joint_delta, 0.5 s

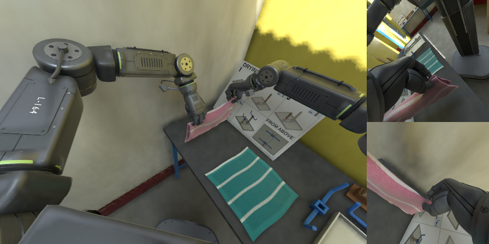R joints 88 36 -91 80 89 -50 -1, 629 -110 199, 0 0 -100, 71 70 0, 4, tips 13 34 102, 17 51 104, 3 51 105, -10 47 102, -24 49 92. L joints 102 24 -114 81 143 -72 -94, 478 43 199, 0 0 -100, 71 70 0, 4, tips 13 -33 103, 18 -50 105, 3 -50 105, -11 -45 102, -23 -47 92. Torso joints 743. Base. Camera 131 15 609, 63 12 -77, 19 -98 0

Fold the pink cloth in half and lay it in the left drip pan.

R524662549637585424391496t500504499i500496499m500498499r500501500l500500500 L568450539653501636728496t501493498i500506498m500503499r500501500l500499500 B500500500
